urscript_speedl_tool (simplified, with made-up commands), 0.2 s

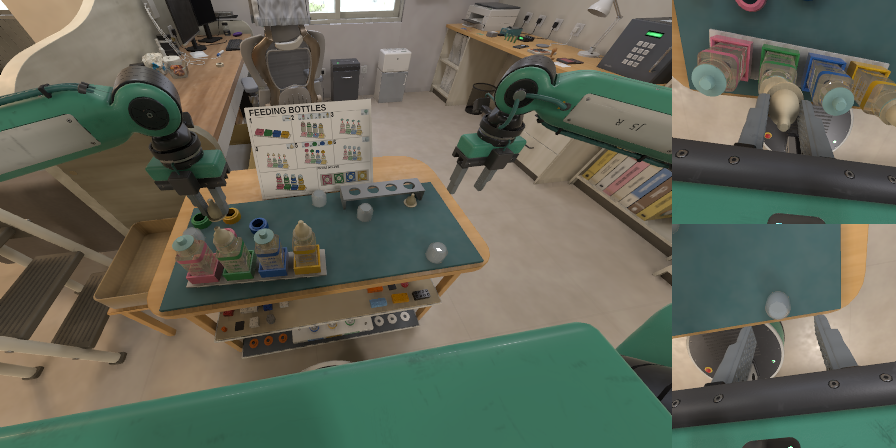R 301 340 401, 0 100 0, 99 0 16, 58. L -253 334 325, 0 100 1, 99 0 10, 28. Base. Camera 1279, 0 76 64, 100 0 0

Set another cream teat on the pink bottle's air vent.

right: speedl(in_tool([0.000, -0.002, 0.000, 0.00, 0.00, 0.00]), a=5)
right: rq_move(120)
left: speedl(in_tool([-0.046, -0.238, 0.078, 0.00, 0.00, 0.00]), a=5)
left: rq_move(192)
set_base([0.000, 0.000, 0.00])
